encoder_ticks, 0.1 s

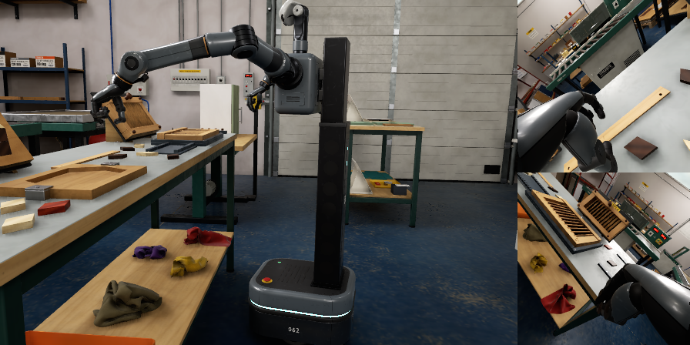R joints -21 57 45 122 89 -88 -23, 397 -483 995, 1 1 -100, 87 49 1, 0, tips 17 41 123, 24 52 125, 6 50 124, -13 41 61. L joints 69 101 -88 74 117 -39 -10, 548 671 964, 0 1 -100, -99 -15 0, 25, tips 17 -17 107, 27 -75 109, 6 -44 75, -13 -40 66. Torso joints 618. Base. Camera -316 1897 1051, 27 -95 -17, -96 -28 2
1805,2700,2561,3431,3063,1051,1787,0,17,41,123,24,52,125,6,50,124,-13,41,61,2837,3195,1052,2885,3375,1599,1929,25,17,-17,107,27,-75,109,6,-44,75,-13,-40,66,618,0,0,2048

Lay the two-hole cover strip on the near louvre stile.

1805,2700,2561,3431,3063,1051,1787,0,17,43,122,24,50,124,6,49,123,-13,41,61,2843,3123,1045,2788,3311,1600,2035,25,17,-18,107,27,-75,109,6,-44,75,-13,-40,66,618,0,0,2048
